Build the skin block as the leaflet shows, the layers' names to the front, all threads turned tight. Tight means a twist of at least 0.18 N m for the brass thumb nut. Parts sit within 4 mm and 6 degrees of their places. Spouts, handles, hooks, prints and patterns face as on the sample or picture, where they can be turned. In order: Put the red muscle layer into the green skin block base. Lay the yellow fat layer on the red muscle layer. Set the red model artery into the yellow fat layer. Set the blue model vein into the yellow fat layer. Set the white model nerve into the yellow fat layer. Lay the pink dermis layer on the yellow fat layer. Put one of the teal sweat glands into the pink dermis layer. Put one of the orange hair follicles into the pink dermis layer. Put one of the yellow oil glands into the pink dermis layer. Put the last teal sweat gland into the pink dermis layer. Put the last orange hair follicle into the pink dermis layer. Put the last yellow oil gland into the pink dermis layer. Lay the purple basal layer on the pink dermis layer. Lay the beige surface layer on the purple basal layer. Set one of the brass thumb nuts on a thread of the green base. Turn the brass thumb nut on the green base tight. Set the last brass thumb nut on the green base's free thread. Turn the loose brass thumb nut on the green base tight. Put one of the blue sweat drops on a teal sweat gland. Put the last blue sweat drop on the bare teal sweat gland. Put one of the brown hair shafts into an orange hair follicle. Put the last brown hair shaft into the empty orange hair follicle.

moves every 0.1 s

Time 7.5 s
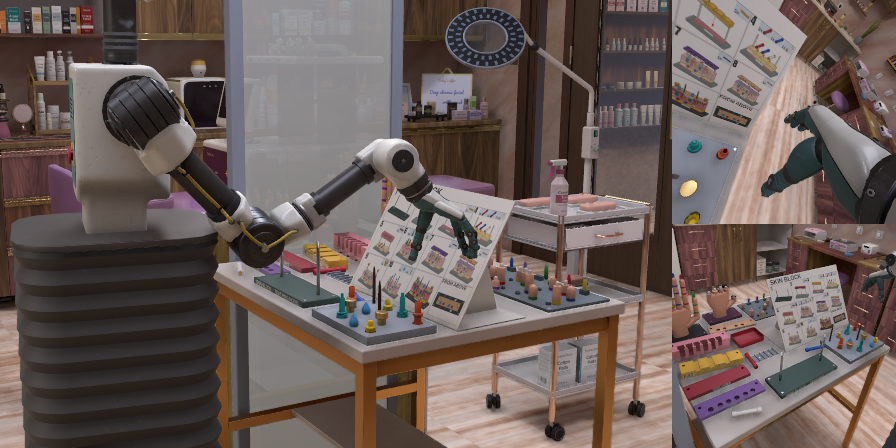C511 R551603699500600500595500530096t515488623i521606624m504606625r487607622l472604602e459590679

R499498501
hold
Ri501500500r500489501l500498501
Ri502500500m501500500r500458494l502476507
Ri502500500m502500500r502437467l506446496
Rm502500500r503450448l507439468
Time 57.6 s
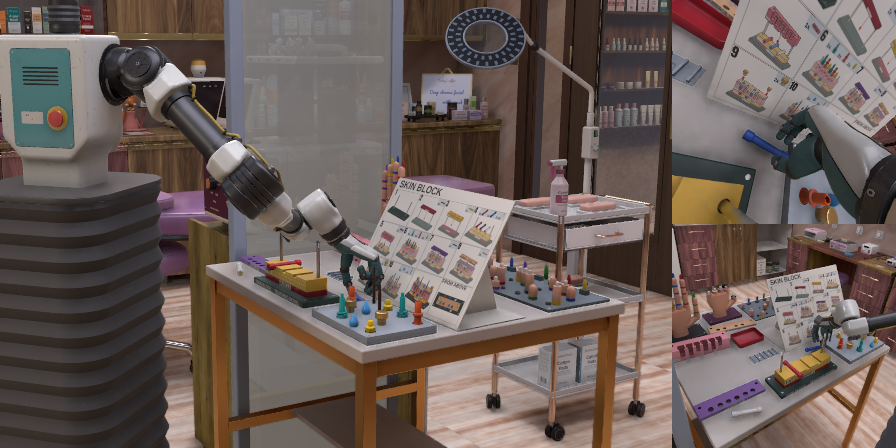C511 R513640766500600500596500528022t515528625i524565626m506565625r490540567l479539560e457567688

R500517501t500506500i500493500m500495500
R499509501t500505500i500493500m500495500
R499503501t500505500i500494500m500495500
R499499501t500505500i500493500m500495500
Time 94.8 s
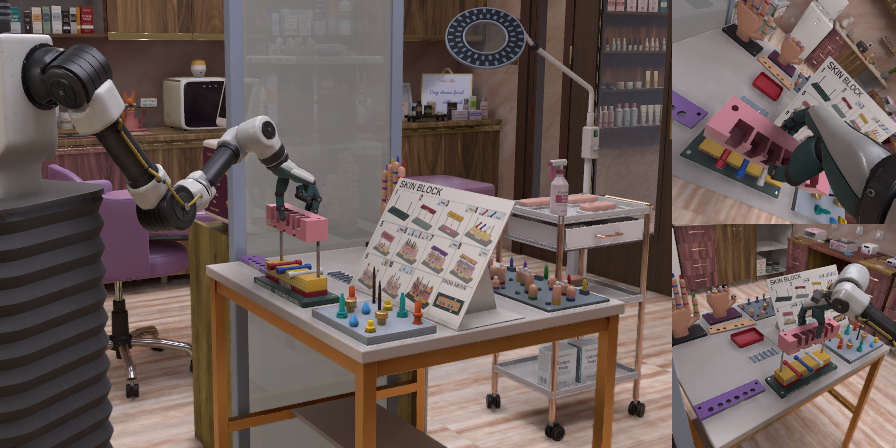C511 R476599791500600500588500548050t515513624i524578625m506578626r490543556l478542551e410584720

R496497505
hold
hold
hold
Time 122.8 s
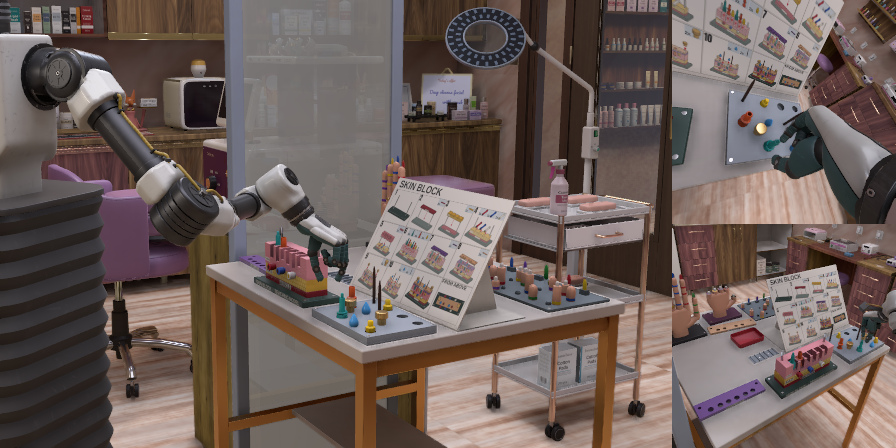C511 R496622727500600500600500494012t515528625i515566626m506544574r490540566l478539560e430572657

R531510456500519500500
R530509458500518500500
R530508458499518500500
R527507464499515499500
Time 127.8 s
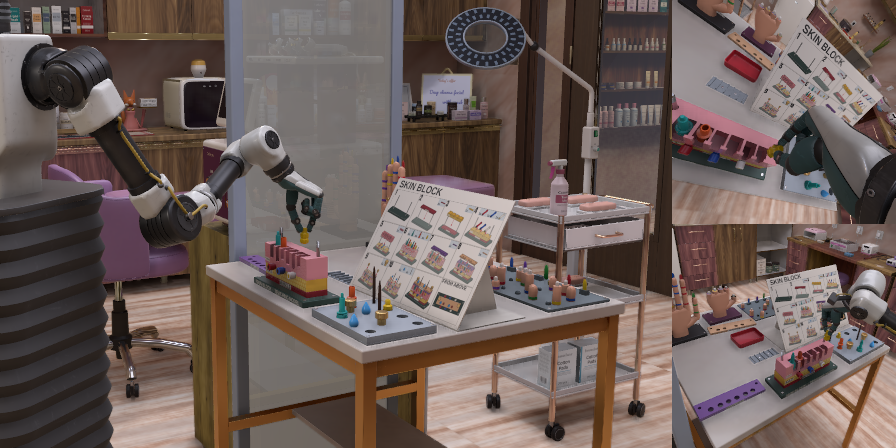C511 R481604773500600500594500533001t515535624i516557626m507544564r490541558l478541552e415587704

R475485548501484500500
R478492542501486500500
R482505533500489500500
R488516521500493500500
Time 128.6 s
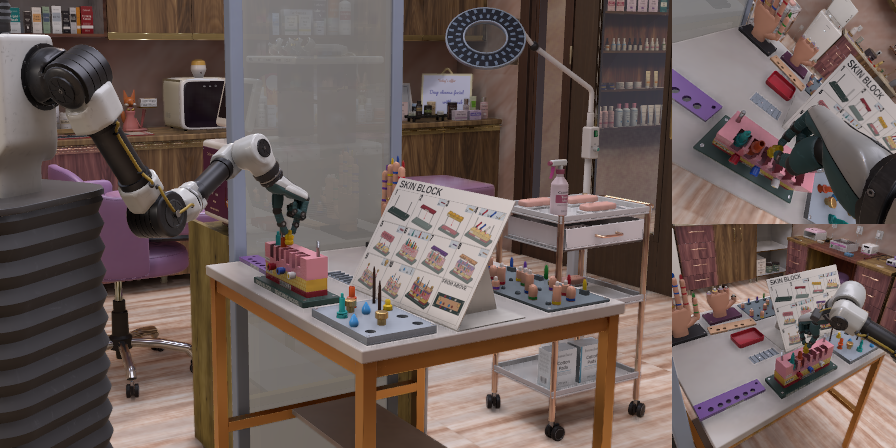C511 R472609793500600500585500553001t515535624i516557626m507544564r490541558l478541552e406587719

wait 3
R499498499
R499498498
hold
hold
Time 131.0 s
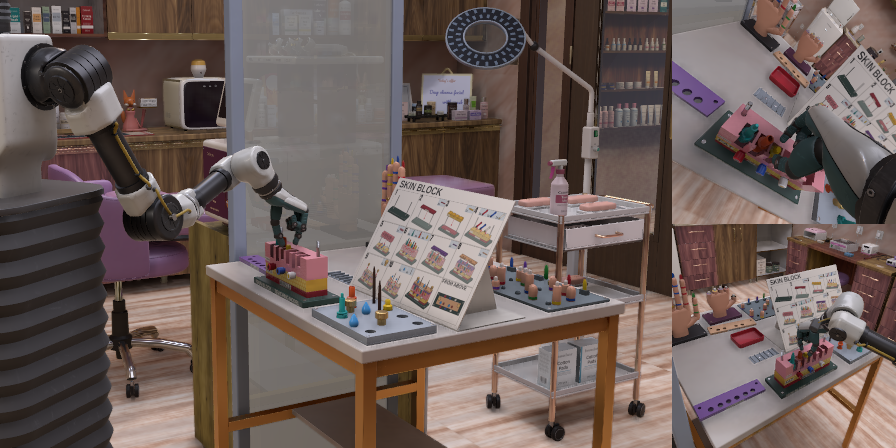C511 R471616793500600501585500553011t515528624i515566625m507544569r490541562l478540556e404588717

R501481486500502500500m500500502r500500502
R503492473500505500500m500500502r500500502l500500502
R505501460500508500500m500500502r500500502
R508507451499510500500m500500502
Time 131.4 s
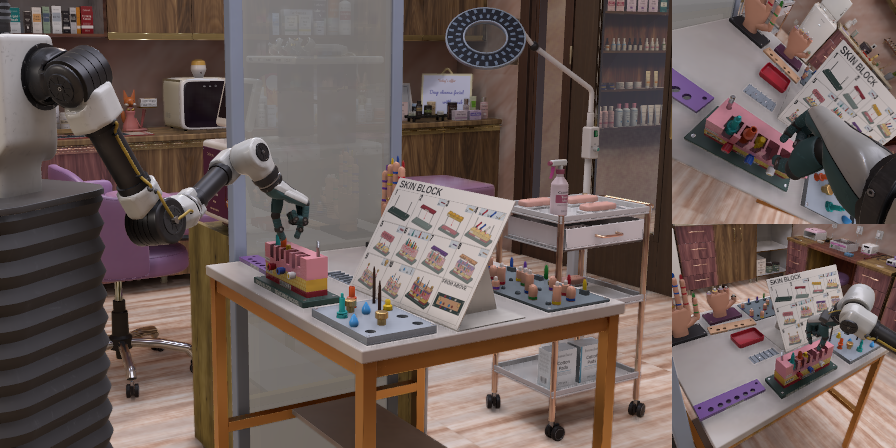C511 R473612783500600501588499548012t515528624i515566625m507544571r490541565l478539560e407590709

R509509446499510500500m499500502r500500501
R512509444500511500500m499500502
R515509445500511500500m500500502
R519509447500512500500
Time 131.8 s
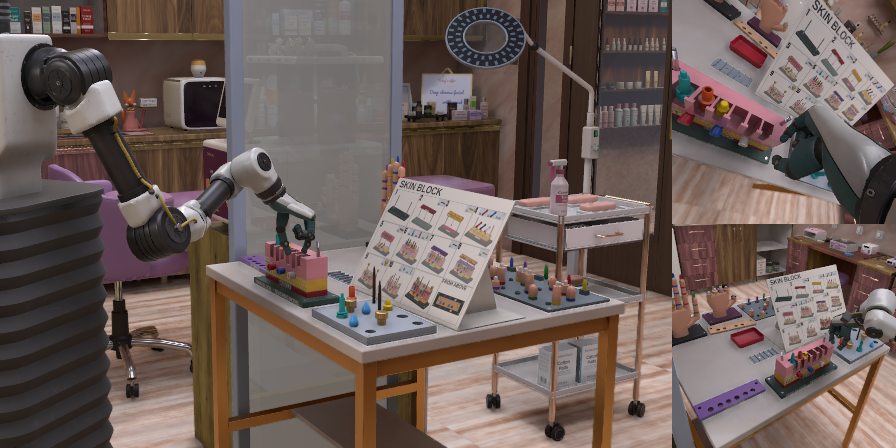C511 R478616761500600501594500535012t515528624i515566625m506543574r490541566l478539560e413591687

R523509449499511500500
R527509451499511500500
R531509454499511500500
R533509456500511500500
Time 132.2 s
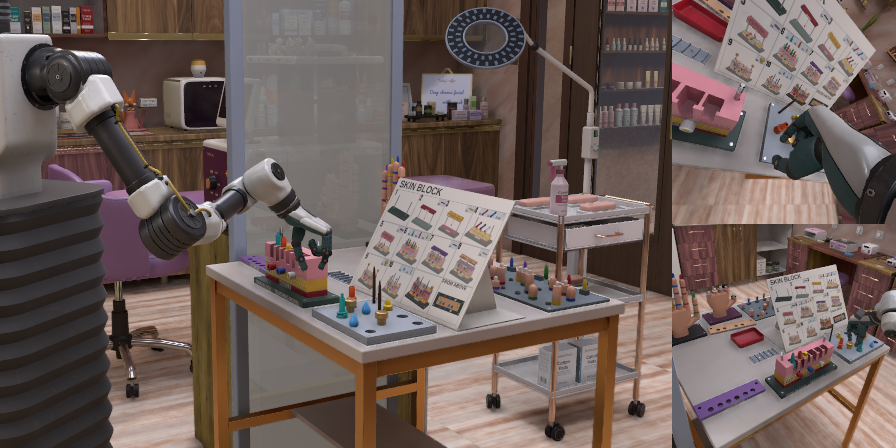C511 R487620744500600500598500522012t515528624i515566625m507543574r490541566l478539560e423582667

R534509457500511500500
R529507463500510500500
R523506471499508500500
R514503482
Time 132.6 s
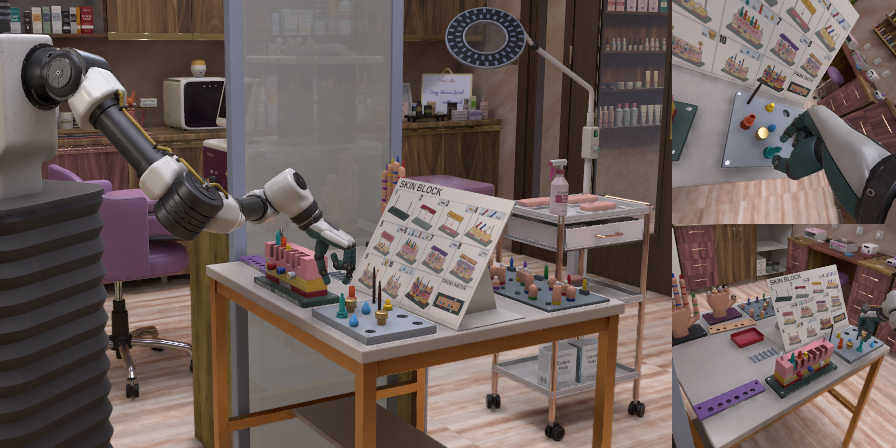C511 R499623727500600500600500507012t515528624i515566625m507543574r490541566l478539560e432570656

R506500492500502499500
R501499498
hold
hold
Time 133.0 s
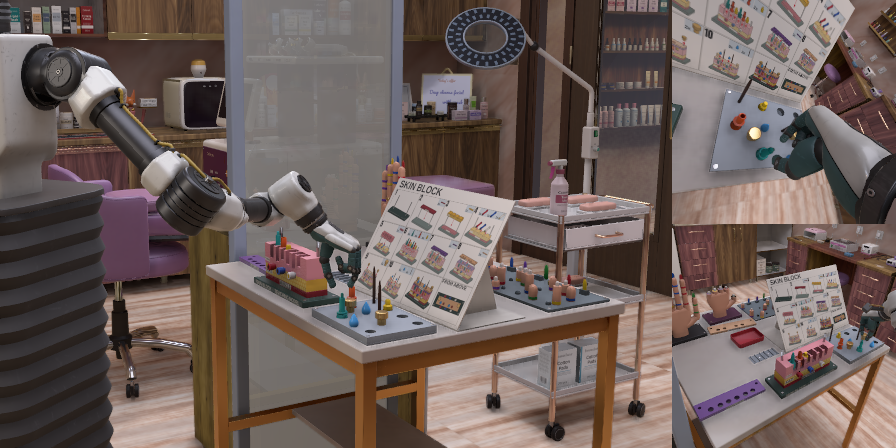C511 R502624724500600500600500505012t515528624i515566625m507543574r490541566l478539560e433568654

hold
hold
R499499502
hold
hold
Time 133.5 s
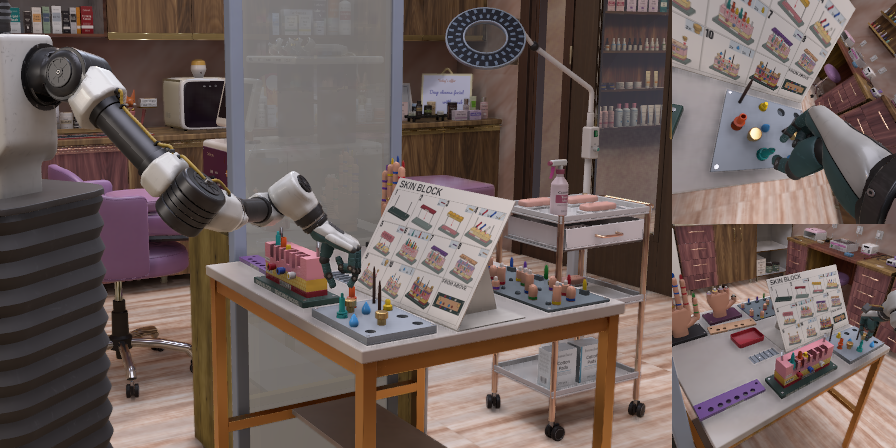C511 R502624724500600500600500505012t515528624i515566625m507543574r490541566l478539560e433569655

hold
R500510501
R501520501500500501500t500505500i500495500
R500524501
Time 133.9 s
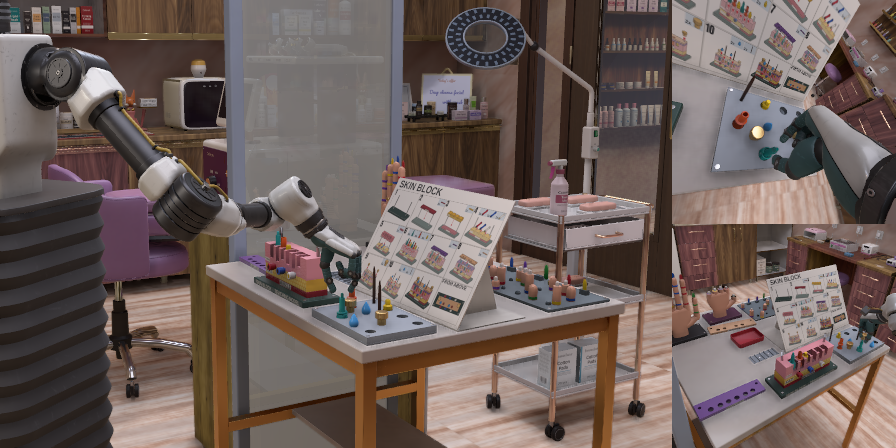C511 R502629724500600500600500505011t515528624i515565625m507543574r490541566l478539560e430572657

R499518501i500495500
R499510501t500504500i500495500
R499502501t500504500i500495500
Rt500504500i501495500
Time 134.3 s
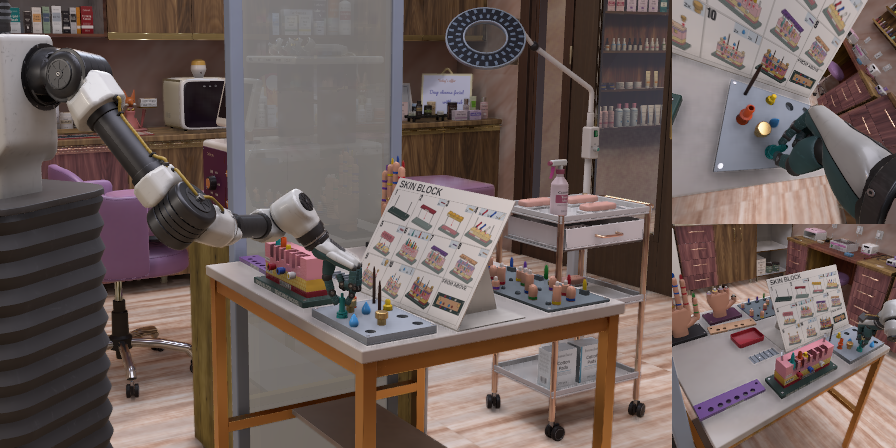C511 R502634725499600500600501505002t515534624i516559626m507543574r490541566l478539560e428576660

Rt500501499i500498499
Rt501505498i501494497m500500498r500500499l501500498
Rt501507498i501493497m500500497r500500497
Rm500500497l501500497
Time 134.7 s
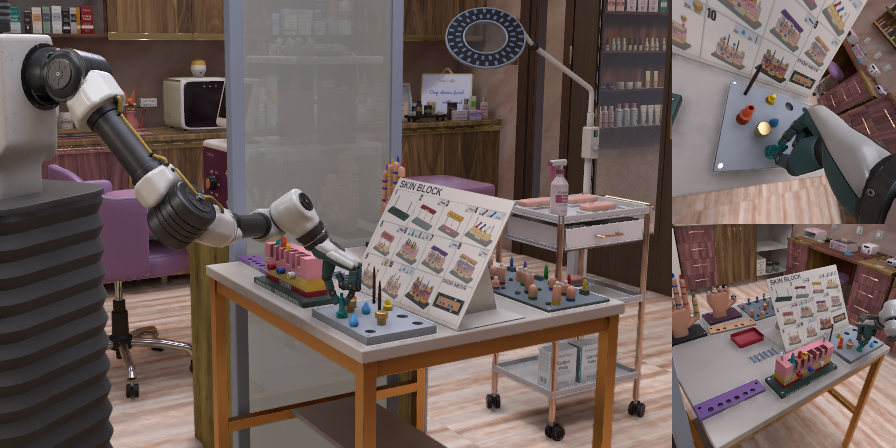C511 R502634725500600500600500505001t515534624i516557625m507544573r490541565l479539559e428576659

R499493500m500500497r500500497
R499483500m500500497r500500497l501500497
R499474501m500500497
R497469504500499500500m500500497r500500497l500500498
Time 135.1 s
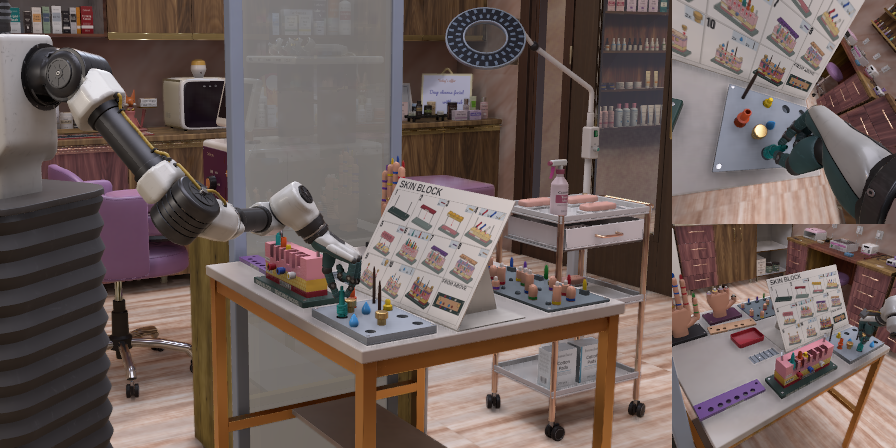C511 R502629725500600500600500505001t515535624i516557625m507544569r491540561l480539555e430573657

R491472510500496500500
R483478520500492500500m500500497r499501498l500501498
R474483529499488500500
R468484536500485500500
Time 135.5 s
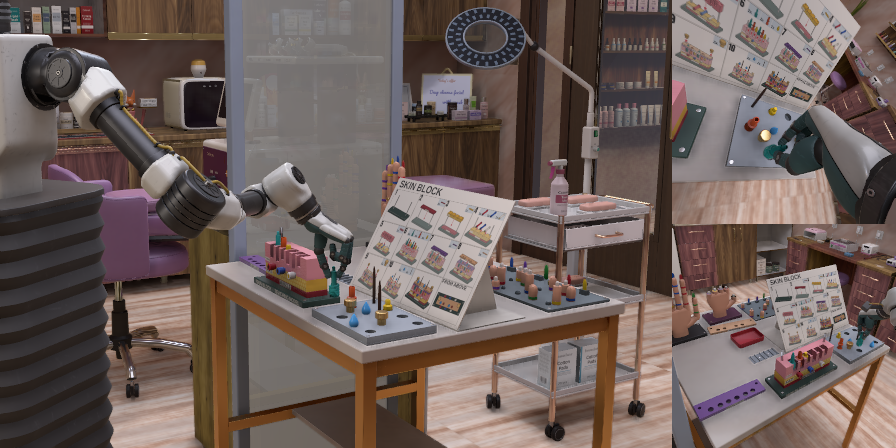C511 R497620731500600500599500514001t515535624i516557625m507544566r490541559l479540553e432571657

R466483541500484500500m500501499r500501499l500501499
R468482543500483500500
R471482546500482500500
R474482547500482500500
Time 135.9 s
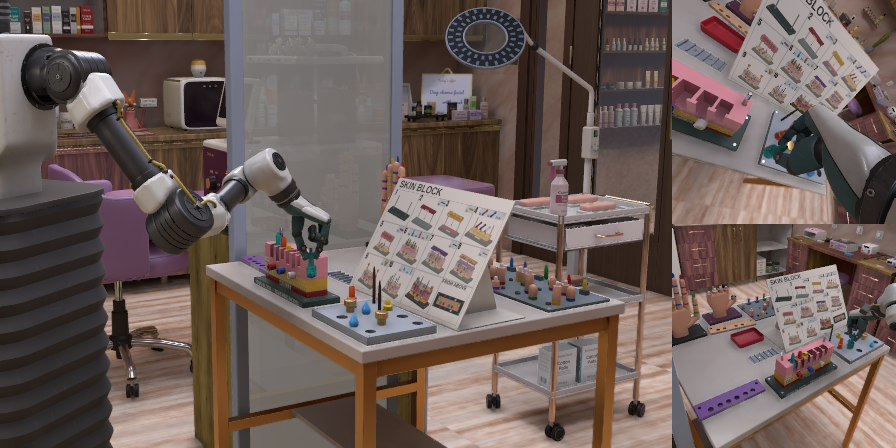C511 R484613748500600500593500537001t515535624i516557625m507545565r490542558l479541552e425581668

R478482550500482501500
R483482551500483500500
R487482552500483500500
R490483552500483500500
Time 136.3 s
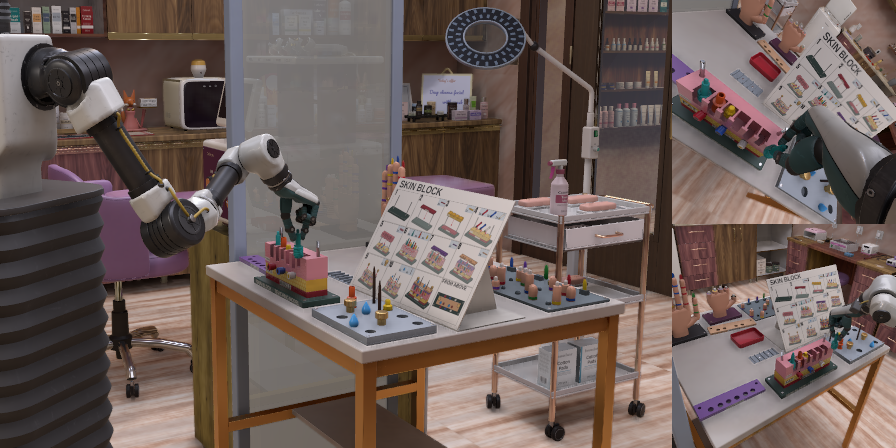C511 R477607768500600499582500558001t515535624i516557625m507545565r490542558l479541552e418588690

R492484548500484500500
R493488540501487500500
R495496529501490500500
R496507516
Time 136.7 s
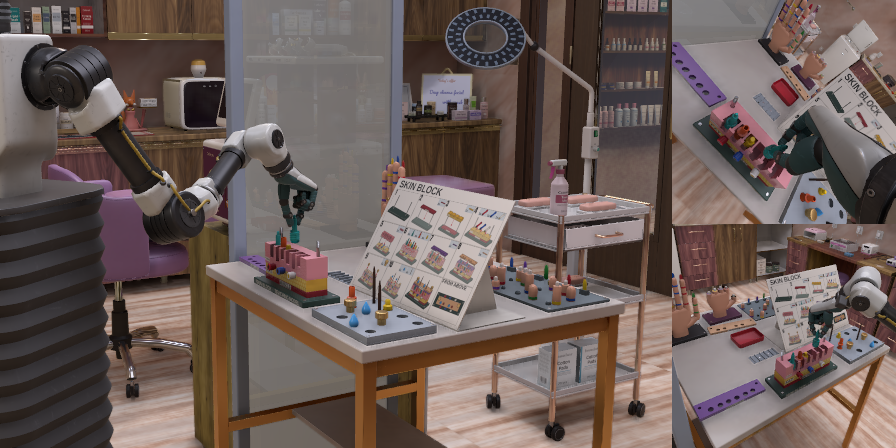C511 R475603785500600500569501572001t515535624i516557625m507545565r490542558l479541552e416586708

R497510507500498500500
R498506502
hold
R499498499501500499500
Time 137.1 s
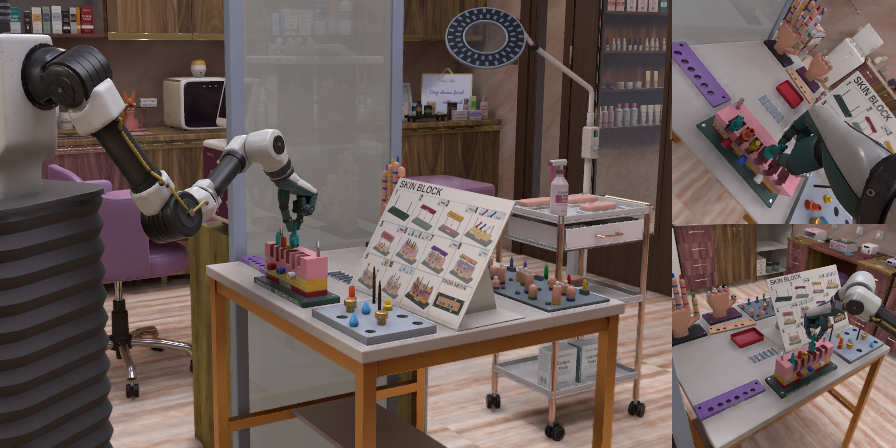C511 R475606787499600499568501573001t515535624i516557625m507545565r490542558l479541552e415586709

R499498499
hold
R499499499
R498503498
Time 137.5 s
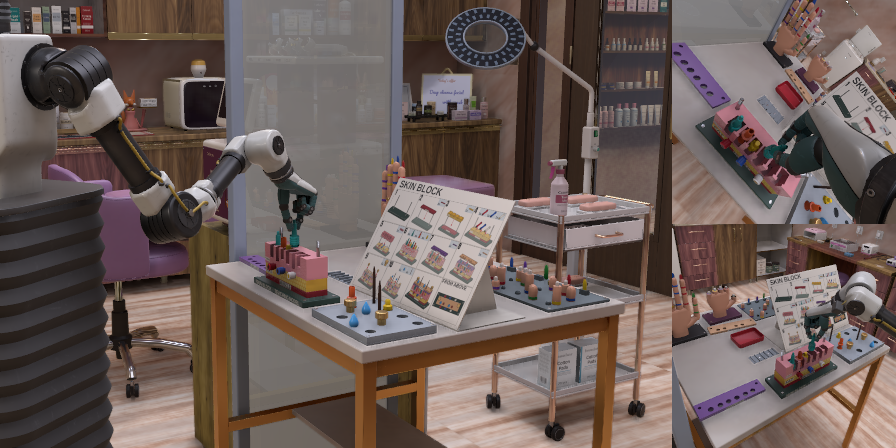C511 R475606787500600500568500574001t515535624i516557625m507545565r490542558l479541552e415586709

R497508497
R497513498
R499517500
R499518501
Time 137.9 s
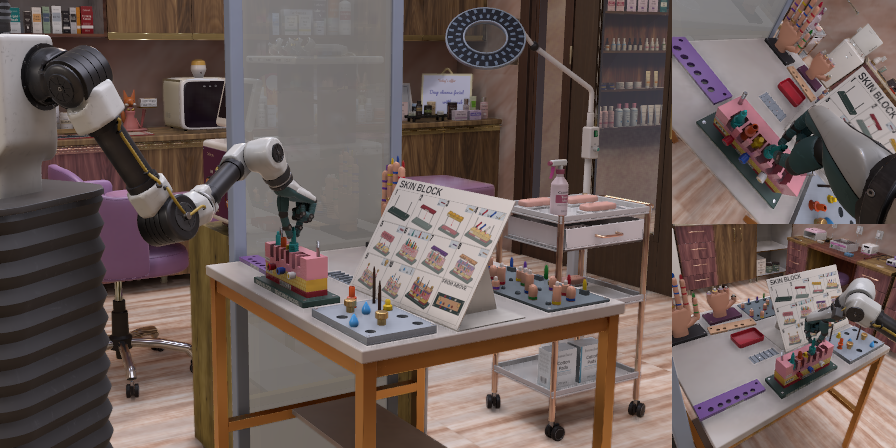C511 R475611786500600500568500573001t515535624i516557625m507545565r490542558l479541552e413588707

R499517500t500505498i501496499
R499511500t500502500i500499500
R499505500t500499500i500501500
Rt500496500i499503499
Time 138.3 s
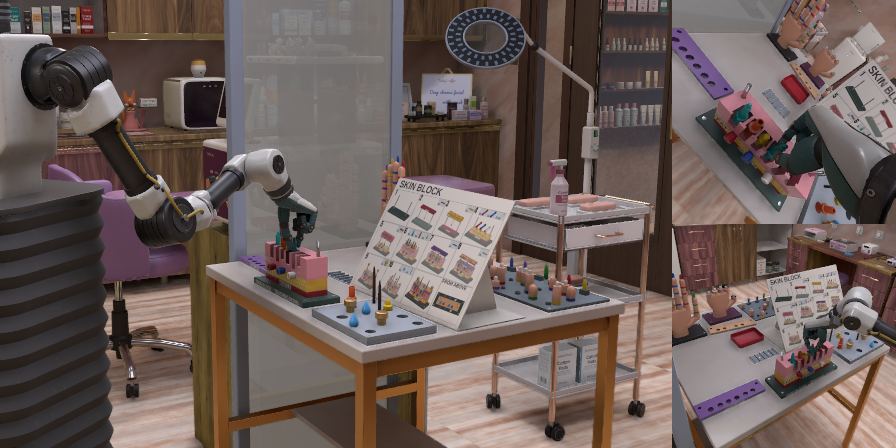C511 R475616786500600500568500573002t515534624i516558625m507545565r490542558l479541552e412588707

Rt500495500i499505500
Rt500495500i499506500m500500502r500500502l500499503
Rm500499507l500499504
Rr500499506l500499502
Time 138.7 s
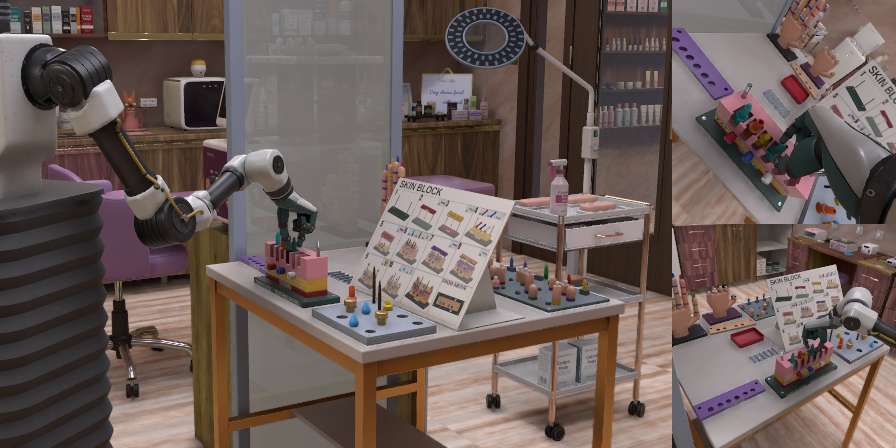C511 R475617787500600500568500574011t515529624i515564625m507544567r490542559l478540555e412588707

Rm499501504l500500502
Rm499500502r500499505
R498497498m500500502r500500502
Rm500499503r500500502l500500502
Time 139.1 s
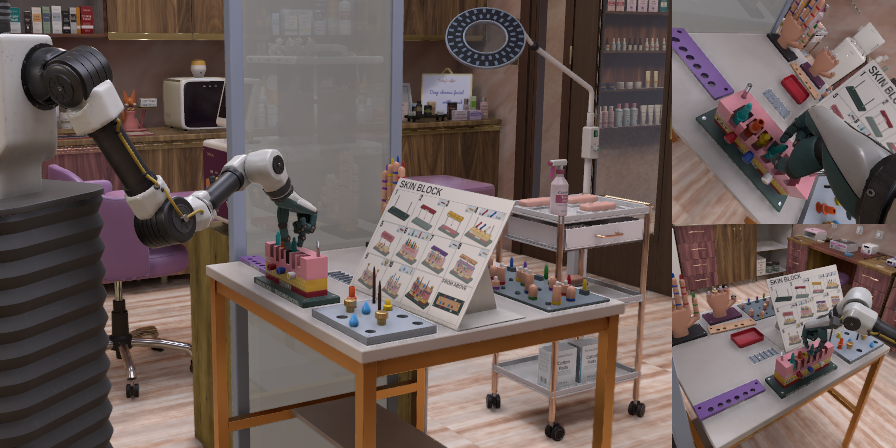C511 R475617786500600500568500574011t515528624i515565625m506544572r490540565l478540557e412588706

Rm500500502
R499498500
Rl501500501
hold
R499493500
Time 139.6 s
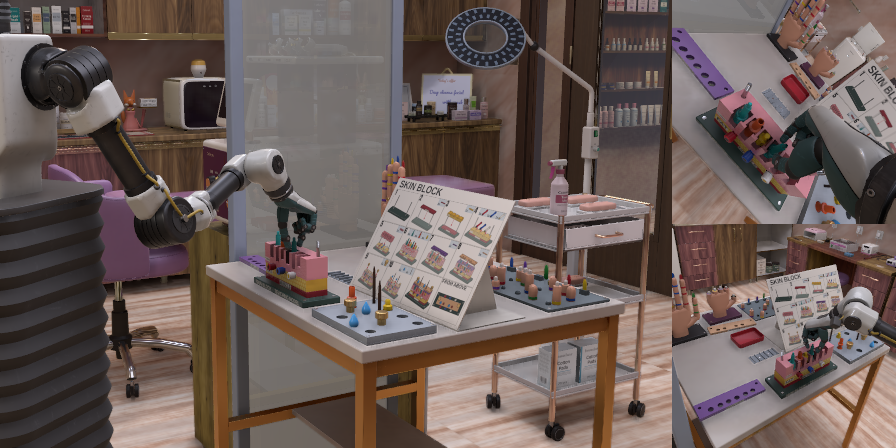C511 R475616786500600500568500574011t515528624i515565625m506544574r490541566l479540559e412588706

R499483500l500499501
R499473499
R499467499499500500500
R502467495t500499500i500501500
